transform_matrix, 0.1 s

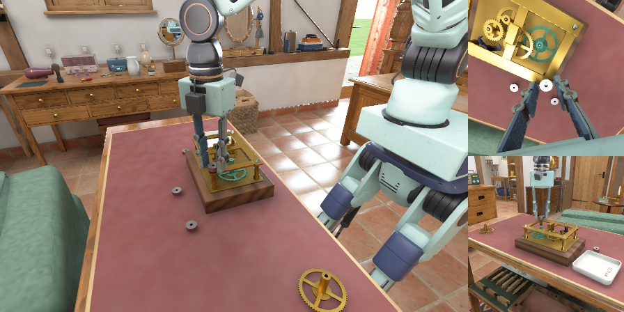R 559 -59 135, 0 1 -100, -66 75 1, 34. Base. Camera 673 398 428, -29 -81 -52, -94 35 -1
matrix: -0.753 -0.658 -0.005 0.559 -0.658 0.753 0.005 -0.059 0.000 0.007 -1.000 0.135; gripper: 0.034
base: 0.000 0.000 0.000

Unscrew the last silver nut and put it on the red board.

matrix: -0.909 -0.417 -0.003 0.559 -0.417 0.909 0.006 -0.059 0.000 0.007 -1.000 0.135; gripper: 0.015
